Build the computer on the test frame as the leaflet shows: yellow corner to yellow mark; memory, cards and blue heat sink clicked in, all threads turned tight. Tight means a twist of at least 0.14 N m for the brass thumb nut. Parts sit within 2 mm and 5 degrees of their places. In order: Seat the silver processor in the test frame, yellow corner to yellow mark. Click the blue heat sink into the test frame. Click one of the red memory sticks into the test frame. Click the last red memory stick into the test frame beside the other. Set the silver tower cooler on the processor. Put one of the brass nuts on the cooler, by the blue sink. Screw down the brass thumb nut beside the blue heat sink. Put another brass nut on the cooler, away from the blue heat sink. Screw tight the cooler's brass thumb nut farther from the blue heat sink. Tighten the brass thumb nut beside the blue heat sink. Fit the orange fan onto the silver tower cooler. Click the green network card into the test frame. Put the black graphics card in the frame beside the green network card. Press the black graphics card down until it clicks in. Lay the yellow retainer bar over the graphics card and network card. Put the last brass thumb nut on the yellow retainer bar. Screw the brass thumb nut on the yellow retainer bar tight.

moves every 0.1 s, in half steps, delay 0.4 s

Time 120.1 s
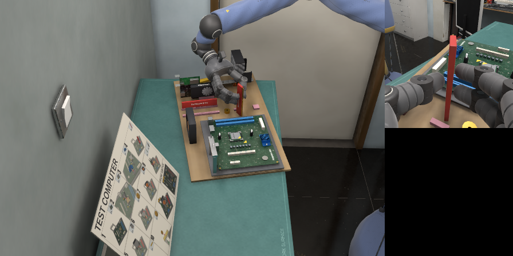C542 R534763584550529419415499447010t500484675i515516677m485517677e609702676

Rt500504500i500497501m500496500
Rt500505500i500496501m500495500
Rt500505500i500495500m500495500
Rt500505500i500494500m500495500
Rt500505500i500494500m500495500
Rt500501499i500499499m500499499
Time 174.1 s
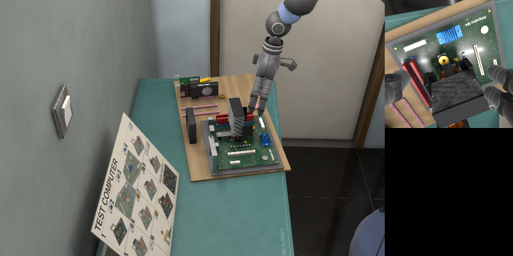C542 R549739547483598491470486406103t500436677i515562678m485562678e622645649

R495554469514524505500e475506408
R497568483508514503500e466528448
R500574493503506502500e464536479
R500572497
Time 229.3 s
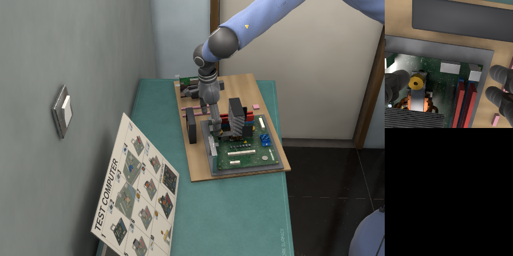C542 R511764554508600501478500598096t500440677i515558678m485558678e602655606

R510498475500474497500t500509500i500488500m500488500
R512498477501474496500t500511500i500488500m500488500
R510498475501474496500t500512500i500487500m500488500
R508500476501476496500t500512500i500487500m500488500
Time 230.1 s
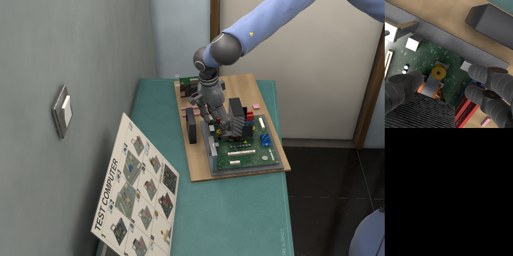C542 R514762546513599505446502584047t500460677i515530678m485529678e604651592

R505516494500490500500t500504498i500495498m500494498
R502516497500492500500t500502499i500498499m500499499
R501512498500494500500t500507499i500497499m500497499
R502510497500496500500t500509498i500495499m500496499
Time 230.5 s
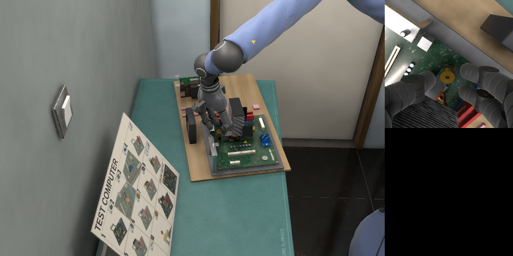C542 R515764543513599508436502577028t500473677i515523678m485524678e604651588

R504508498t500509498i500494499m500495499
R503504500500498500500t500498501i500503501m500503501
R501502498t500495503m500504502
Rt500495503m500504502
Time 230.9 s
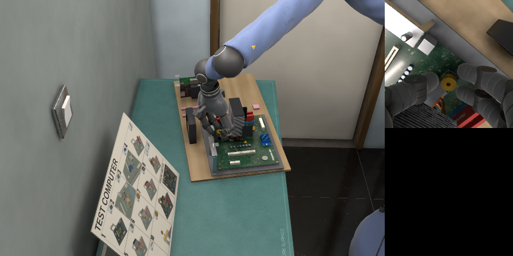C542 R515768543513599509432502573021t500477675i515519677m485520677e603652586

Rt500498501i500503501m500502501
hold
Rm500500499
Rm500499500
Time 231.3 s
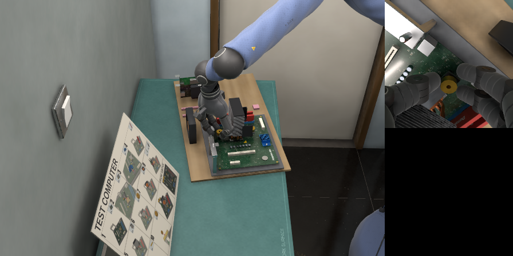C542 R515769543513599509431503572021t500477676i515520677m485522678e603653587

Rt500506500i500495500m500495500
hold
Rt500506500i500495500m500494500
Rt500501500i500495500m500498500
Ri500495500m500499499
Rt500500499i500495500
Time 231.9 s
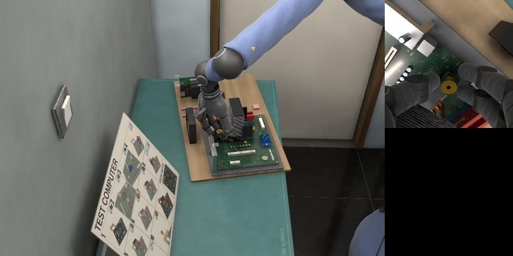C542 R515769543513599509431503572017t500480677i515519678m485519678e603653587

Ri500495500
Ri500495500
R503498500500508500500i500498500
R501498498500522500500t500514495i500491496m500490497
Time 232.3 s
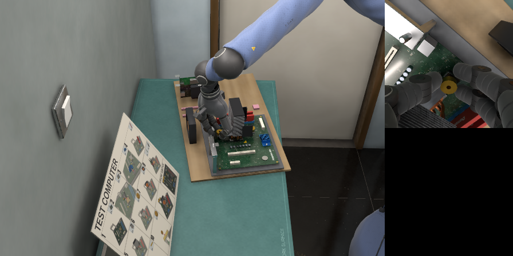C542 R515769543513599509431503572014t500480677i515513678m485519678e603653587

R500498500500532500500t500525488i500483491m500480492
R499496502500536500500t500525488i500484491m500480492
R498496503500536500500t500526487i500488493m500477490
R498496503500536500500t500528485i500491495m500474488
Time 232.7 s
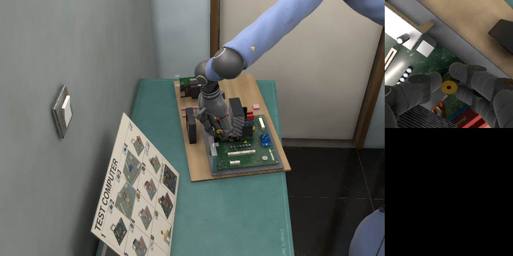C542 R515769543514599508434503575012t500480677i515509678m485519678e603653587

R498496503500536500500t500531483i500491495m500472487
R498496503502536501500t500530483
R496496505502536501500t500531483i500491496m500471487
R496496505499536502500i500491495m500470486
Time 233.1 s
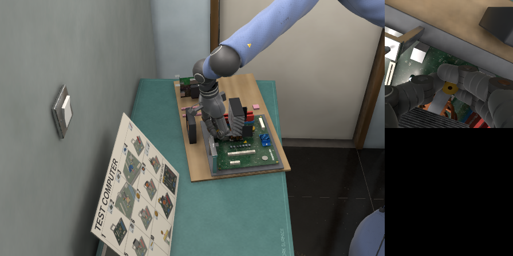C542 R515770543515599504456503590001t500484675i515495671m485519678e600656591

R496496505499528502500
R498496503500516500500
R498496503
hold
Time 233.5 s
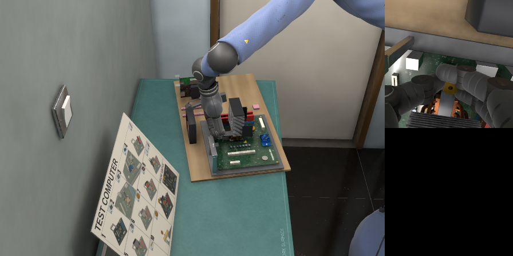C542 R514770543516599500484503599000t500484675i515494671m485518678e598660598

hold
R501498498
hold
hold
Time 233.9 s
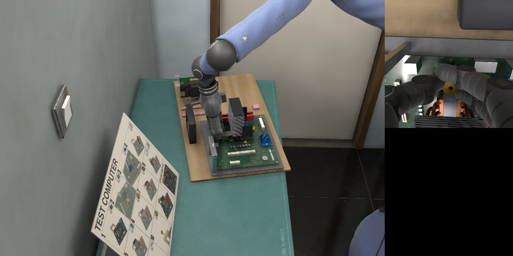C542 R514770543516599499491503600000t500484675i515493670m485518678e598661599

hold
R501498498
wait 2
Rt500529483i500492495
R501498498t500528483i500493495
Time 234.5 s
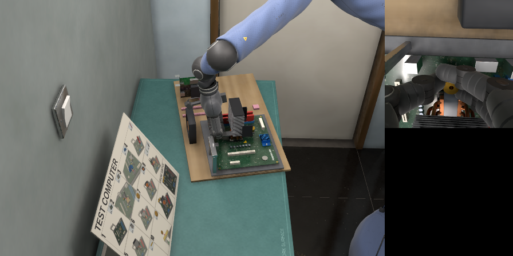C542 R515770543516599499491503600000t500485675i515494671m485519678e598661599

R501498498500500500500t500529484i500492495m500469485
Rt500528484i500493495
hold
Rt500522488i500495496m500474489
Rt500507497i500499499m500490497
Rt500497500i500503500m500501500
Rt500496500i500504500m500502500
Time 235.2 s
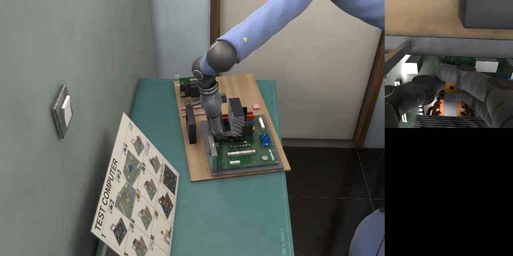C542 R515770543516599499490502599000t500485675i515494670m485519678e598661599

R502498497t500495500i500505501m500503500
Rt500495500i500506501m500504500
Rt500496501i500518505m500505500
Rt500497501i500520506
Ri500518506m500501500
R499496502m500497500
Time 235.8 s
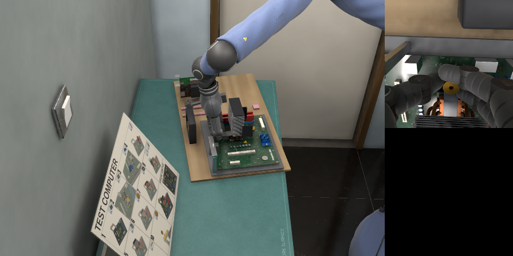C542 R515770543516599499491503600008t500480675i515499670m485522678e598661599

R496494505i500505502
R498496503i500503501m500497500
hold
Ri500501500
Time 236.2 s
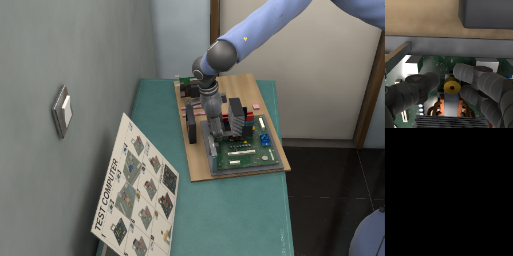C542 R515770543516599499490503600022t500477676i515517676m485526678e598661599

hold
hold
R502496497499484502500
R502496497499470502500
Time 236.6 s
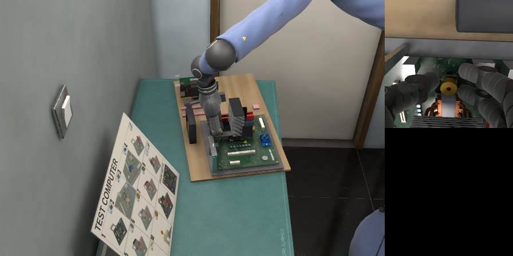C542 R514769544516599499490503600023t500476676i515522678m485522678e598661599

R504496495500464500500
R505496494502464501500
R504496495502464501500
R504496498500464500500
R505498496500466500500
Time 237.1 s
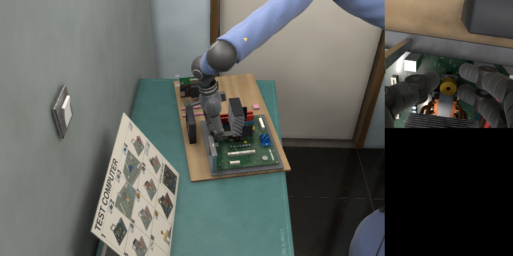C542 R514769544515599500477503597023t500476676i515522678m485522678e599660598

R505498496500466500500
R505498496500464500500
R504498495500466500500
R504496495502480501500
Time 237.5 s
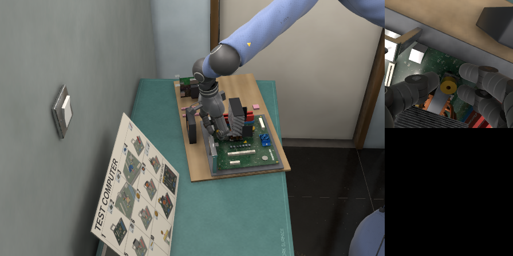C542 R514769543515599505452503587023t500476676i515522678m485522678e601656592

hold
R503498500500500500500
hold
Rt500503500i500496500m500496500
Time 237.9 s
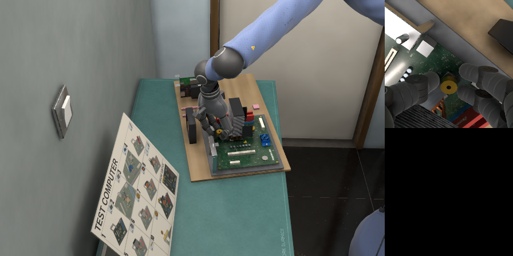C542 R515769542513599509431503573023t500476676i515522678m485522678e603653587

Rt500504500i500495500m500495500
Rm500495500
Rt500504501i500495500m500495500
Rt500501500i500495500m500500499
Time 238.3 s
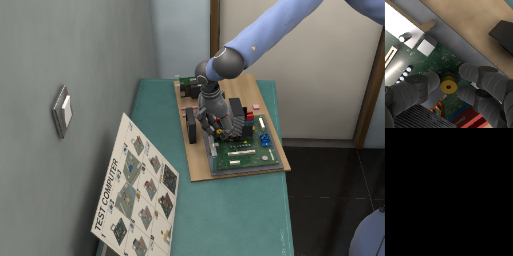C542 R515769543513599509431503572023t500476676i515522678m485522678e603652587

Rt500499500i500495500m500500499
Ri500495500
Ri500495500
R501498498500502500500i500495500
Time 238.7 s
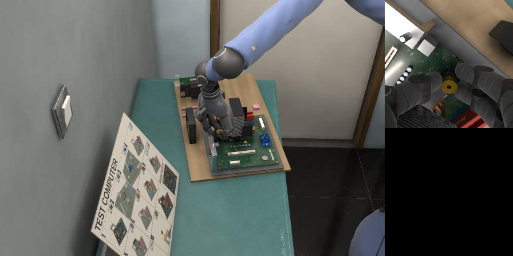C542 R515769543513599509431503573015t500480677i515516678m485518679e603652587

R501498498500514500500i500499500
R500498500500528500500t500512495i500492496m500491497
R499498502500534500500t500522491i500486493m500483494
R499498502500536500500t500523489i500484491m500481492
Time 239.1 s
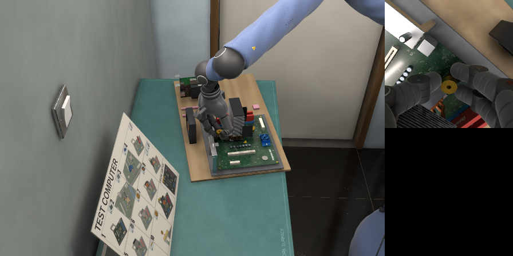C542 R515769543513599509431503573013t500479677i515511678m485519678e603653587

R499498502500536500500t500523489i500488494m500481492
R498498503500536500500t500524487i500491495m500477490
R498496503500536500500t500527485i500491495m500474488
R498496503500536500500t500528484i500491494m500473487
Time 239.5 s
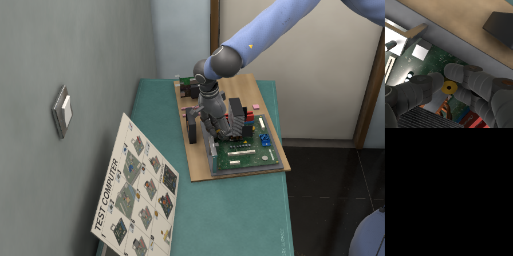C542 R515769543515599505450503586001t500484675i515498672m485518678e601656591

R498498503500536500500t500530484i500490495m500472487
R499496504502534501500i500490495
R500496503502522501500t500529484
Rm500471487
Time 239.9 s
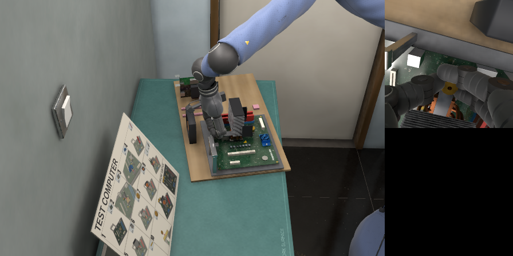C542 R514769543516599501471503596000t500485674i515495671m485518677e599658594

R499496502
hold
hold
R501498498
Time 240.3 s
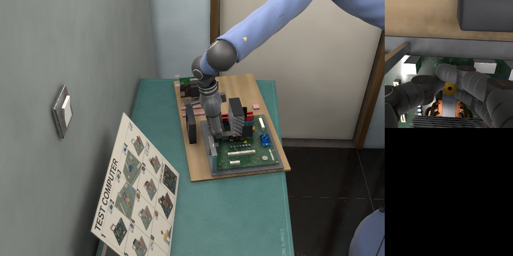C542 R514769543516599499490503599000t500485674i515494671m485518677e598660599

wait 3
R501498498
hold
hold
Rt500528484
Rt500526486i500492495
Rt500512495i500497498m500486495
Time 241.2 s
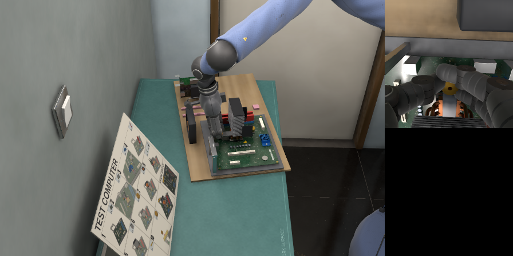C542 R514770543516599499490503599000t500485674i515494671m485518678e598661599

Rt500499500i500501500m500500501
Rt500497500i500503500m500501500
Rt500496500i500504500m500503500
R502498497t500496499i500505500m500503499
Rt500495500i500514503m500505499
Rt500497501i500520505m500504500
Rt500498502i500519506m500501501
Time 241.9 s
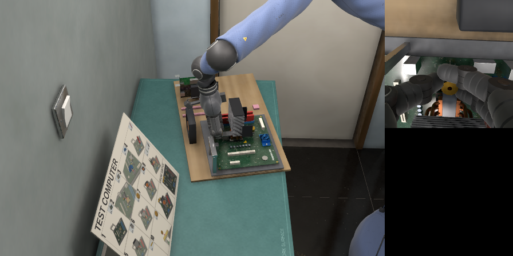C542 R514770543516599499490503599003t500482675i515496671m485520678e598661599

R502496501i500513504m500498500
R500496503t500499501i500507502
hold
Ri500502501
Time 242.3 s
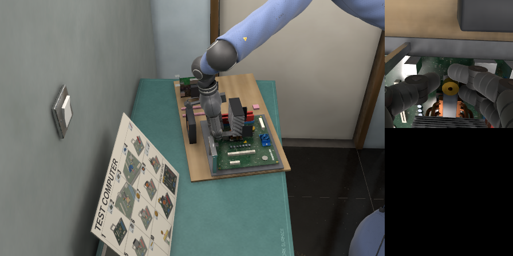C542 R514770543516599499490503599020t500477675i515514675m485524678e598661599

R501498498
hold
hold
hold
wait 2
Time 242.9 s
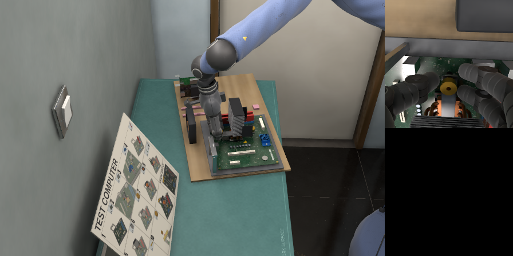C542 R514769544516599499490503599023t500476676i515522678m485522678e598661599

R503498500
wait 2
R501496498500498500500
R502496497500486500500
R502496497500472500500
R504496495500466500500
R504498495500464500500
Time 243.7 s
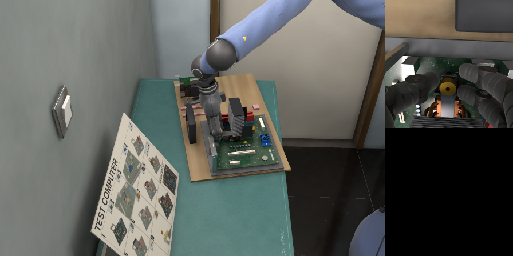C542 R514769544516599499490503599023t500476676i515522678m485522678e598661599

R504498495500464500500
R504498495500464500500
R505496496502464501500
R505496496502464501500
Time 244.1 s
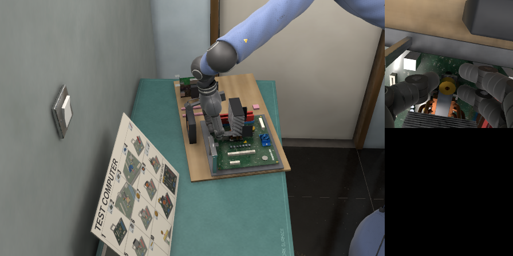C542 R514769544516599501473503596023t500476676i515522678m485522678e599658595

R505498496500466500500
R506498495500468500500
R504498498500480500500
hold
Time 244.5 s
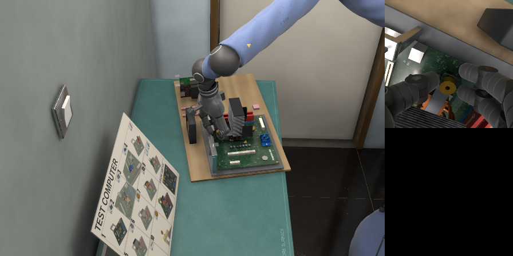C542 R514769543515599506446503584023t500476676i515522678m485522678e602654588

R501498498
hold
Rt500504500i500496500m500497500
R502498497499500502500i500495500m500496500
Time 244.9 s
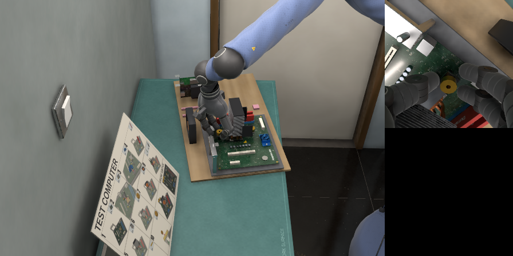C542 R515769543513599509431503573023t500476676i515522678m485522678e603652586

Rt500505500i500495500m500496500
Rt500504500i500495500m500496500
Rt500499500i500495500m500496500
Rt500499500i500495500m500501500
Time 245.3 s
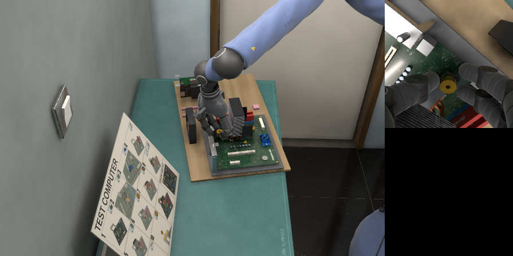C542 R515769543514599509431503573022t500477676i515521678m485522678e603652586

Ri500495500m500501500
Ri500495500
R502498497500502500500i500495500
R501498498500514500500t500507498i500495498m500494499
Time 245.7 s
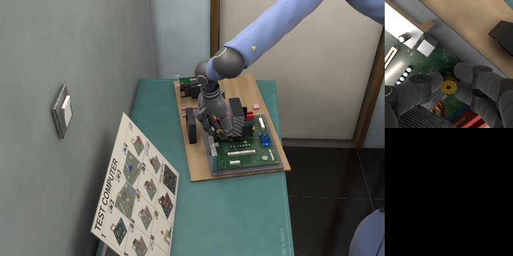C542 R515769543513599508431503573014t500480677i515515678m485518678e603652587

R500498500502528501500t500521491i500486493m500484494
R499498502502534501500t500530484i500479488m500475489
R499498502500536500500i500483490
R498496503500536500500t500530483i500489493m500473487
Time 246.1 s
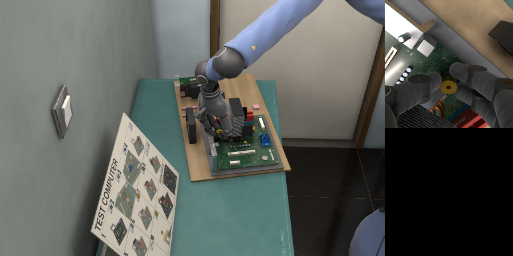C542 R515769543513599508432503573013t500479677i515509678m485519678e603652587

R496496505500536500500i500491495m500471487
R498496503500538500500t500530483m500471486
R496496505500538500500i500491495
R496496505500538500500t500530484m500470486
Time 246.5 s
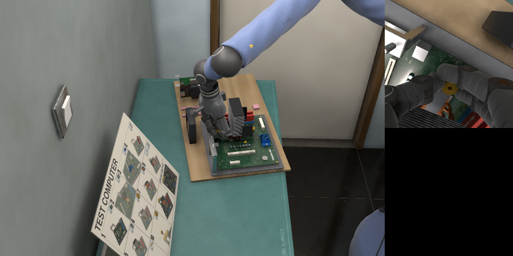C542 R515770543515599505453503588000t500484675i515495671m485518678e601656592

R496496505500534500500
R498496503499522502500
hold
hold
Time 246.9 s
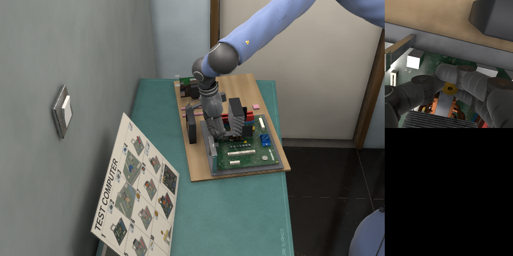C542 R514770543516599501477503597000t500484675i515494670m485518678e599659597

hold
R502498497500500500500
hold
hold
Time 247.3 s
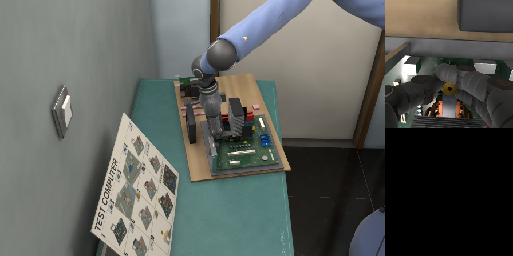C542 R514770543515599498490503599000t500484675i515494670m485519678e598660599

hold
hold
hold
hold
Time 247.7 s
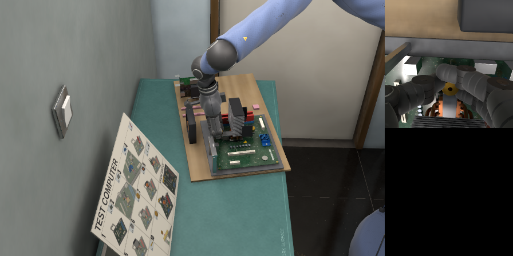C542 R514770543516599498490503599000t500485675i515494671m485519678e598660599

hold
Rt500520490i500494497m500477491
Rt500505498i500499499m500493498
Rt500498500i500502500m500501500
Rt500497500i500504500m500502500
R502498497t500496500i500505500m500503500
Rt500495500i500507501m500504500
Rt500496501i500518505m500504500
Ri500520506m500502500
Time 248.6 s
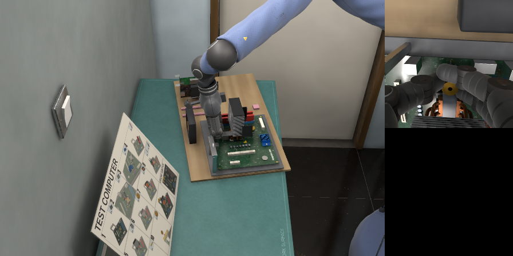C542 R514769543515599498490503599002t500483675i515495671m485520678e598660599

Ri500517505m500498500
R502496501i500510503
R500496503
Ri500503501
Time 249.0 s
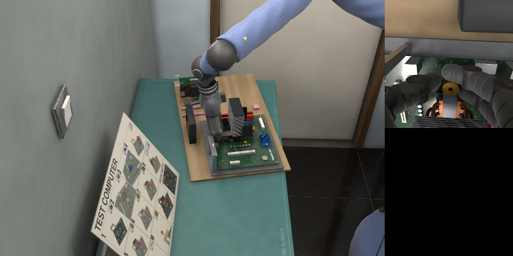C542 R514770543515599498490503599016t500478676i515507673m485525679e598660599

hold
R501498498
hold
hold
